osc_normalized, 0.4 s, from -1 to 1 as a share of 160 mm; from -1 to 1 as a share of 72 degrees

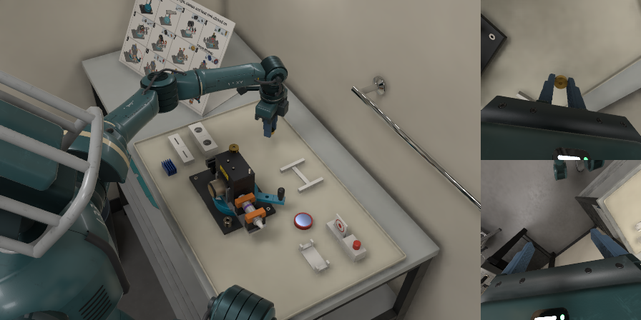R 371 -189 1167, 0 0 -100, 0 100 0, 110. L 430 636 906, 0 1 -100, 44 90 1, 24. Base. Camera 376 -473 1935, -2 69 -72, 100 3 0

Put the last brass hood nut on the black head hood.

[0.000, 0.000, 0.000, 0.000, 0.000, 0.000, -1.00, -0.104, -0.543, 0.345, -0.003, 0.002, -0.128, 1.00, 0.000, 0.000, 0.000]
